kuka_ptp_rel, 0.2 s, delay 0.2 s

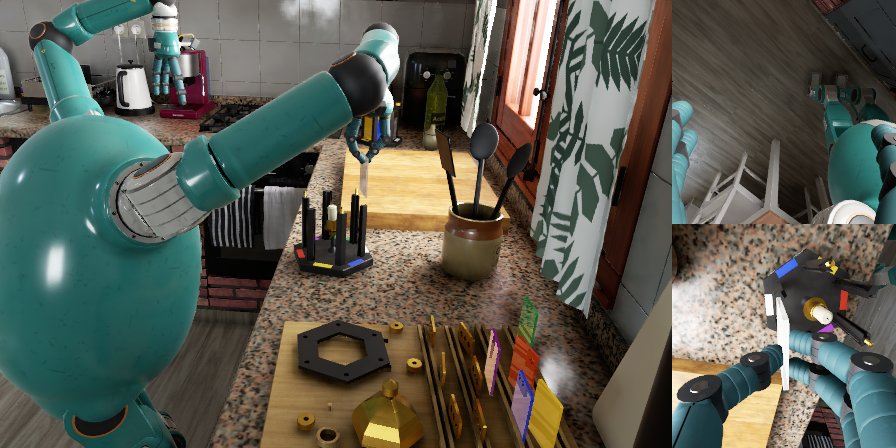R joints 127 49 -92 72 -57 96 71, 511 -110 250, -7 3 -100, -92 38 8, 0, tips 0 -7 145, 12 9 146, -12 8 146. L joints 41 122 11 113 -43 110 -50, 261 355 326, 0 0 -100, 0 -100 0, 126, tips 0 75 145, 12 -74 147, -12 -74 147. Torso joints 466. Base. Camera -215 -996 580, 54 74 -40, 81 -58 3

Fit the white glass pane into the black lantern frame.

R: PTP_REL {A1 -0.01, A2 -0.05, A3 -0.01, A4 -0.06, A5 0.00, A6 0.01, A7 -0.01}
